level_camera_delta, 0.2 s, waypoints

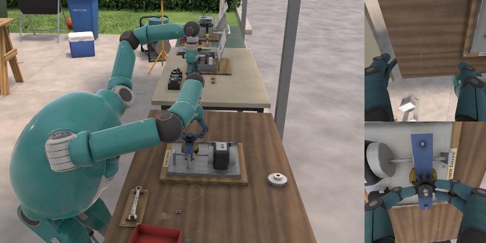R 30 711 1320, -7 100 1, -100 -7 6, 33, tips 0 -26 129, 12 24 131, -12 24 131. L 42 591 1666, 0 100 0, -21 0 -98, 126, tips 0 75 145, 12 -74 147, -12 -74 147. Base. Camera 829, 0 44 90, 100 0 0

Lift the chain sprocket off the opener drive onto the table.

R500500500500500500499t500499500i500500500m500500500 L500500500 B500500500
